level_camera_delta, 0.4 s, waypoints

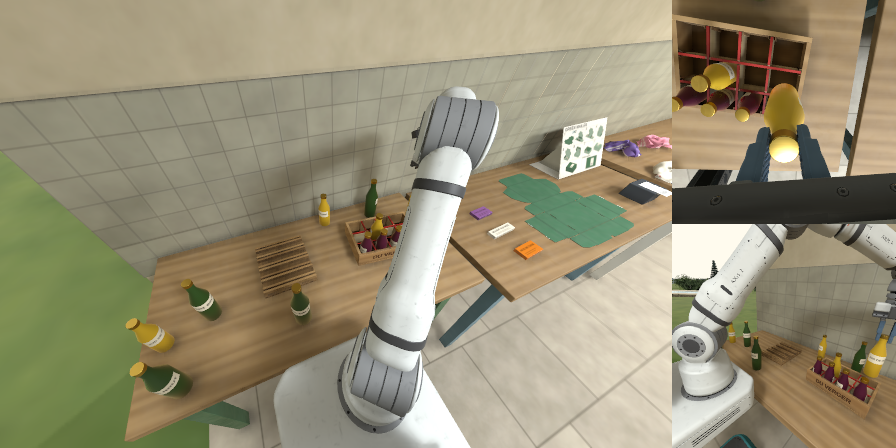R 304 463 665, 0 100 0, 88 0 48, 24. Base. Camera 769, 0 71 71, 100 0 0

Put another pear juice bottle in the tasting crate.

R495567508500500500476
